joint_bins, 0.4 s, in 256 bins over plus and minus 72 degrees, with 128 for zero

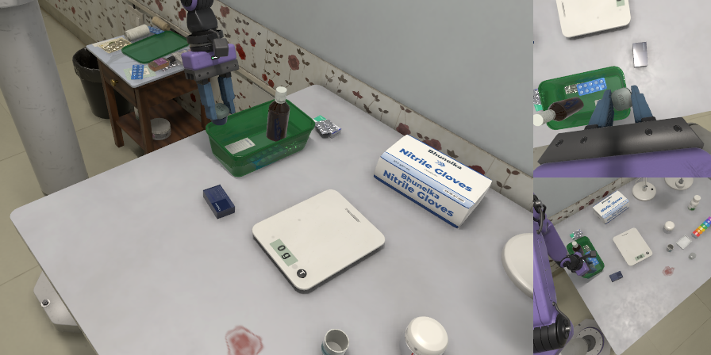R joints 28 -46 59 130 -126 27 18, 407 -52 155, 24 -31 -92, -79 -61 0, 32. Camera 492 -782 680, 2 72 -69, 100 4 8

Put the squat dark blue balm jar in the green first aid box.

99 154 131 109 163 118 91 61
